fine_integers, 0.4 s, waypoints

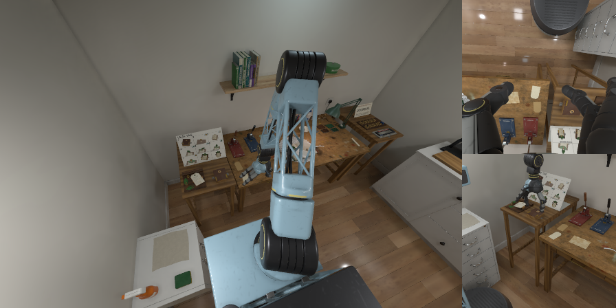R 518 -188 1129, 0 0 -100, 0 100 0, 96, tips 0 -63 176, 30 124 157, 0 57 178, -30 124 157. Base. Camera 15 179 2044, 63 -20 -75, -30 -95 0
51821,-18767,112946,-34,-31393,52,9579,0,-6259,17629,3034,12450,15687,0,5650,17794,-3034,12449,15688,0,0,0

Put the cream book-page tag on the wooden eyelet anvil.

56254,-9171,111205,2,-31412,9,9084,0,-5828,17577,3034,12550,15687,0,5417,17815,-3034,12549,15688,14,0,0
